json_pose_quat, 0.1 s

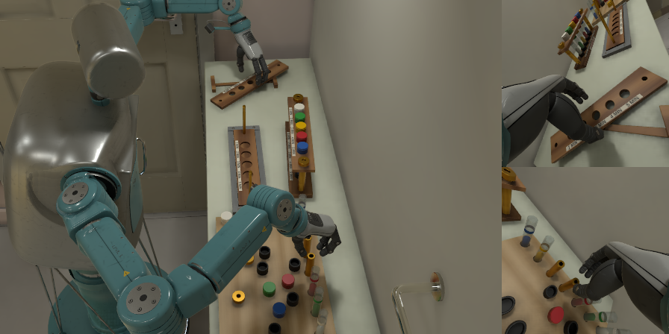R 559 -290 107, 0 0 -100, 98 20 0, 25, tips 15 27 124, 21 67 126, 4 67 125. L 484 424 48, 0 -1 -100, -61 79 0, 68, tips 15 -5 124, 21 -88 126, 4 -88 125. Base. Camera 367 -965 1066, 6 70 -72, 100 -8 0
{"right": {"position": [0.559, -0.290, 0.107], "rotation": [0.000, -0.633, -0.774, 0.002], "gripper": 0.025, "thumb": [0.015, 0.027, 0.124], "index": [0.021, 0.067, 0.126], "middle": [0.004, 0.067, 0.125]}, "left": {"position": [0.484, 0.424, 0.048], "rotation": [0.001, 0.323, -0.946, 0.003], "gripper": 0.068, "thumb": [0.015, -0.005, 0.124], "index": [0.021, -0.088, 0.126], "middle": [0.004, -0.088, 0.125]}, "base": [0.000, 0.000, 0.000]}

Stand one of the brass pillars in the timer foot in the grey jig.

{"right": {"position": [0.559, -0.291, 0.100], "thumb": [0.015, 0.026, 0.124], "middle": [0.004, 0.066, 0.125]}, "left": {"position": [0.485, 0.424, 0.049], "gripper": 0.067, "index": [0.021, -0.087, 0.126]}}
